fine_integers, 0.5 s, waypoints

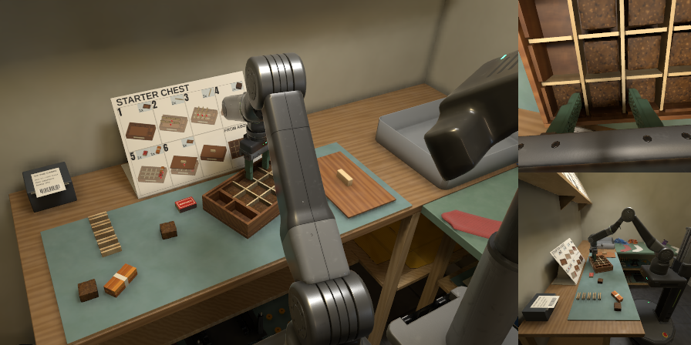R 661 -188 907, 0 0 -100, -34 94 0, 62. Base. Camera -312 363 1741, 69 -40 -60, -48 -88 2
66101,-18769,90674,-5433,30941,-48,6196,0,0,0

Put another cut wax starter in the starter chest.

65982,-18288,94198,-5431,30941,-48,5796,-3,0,0
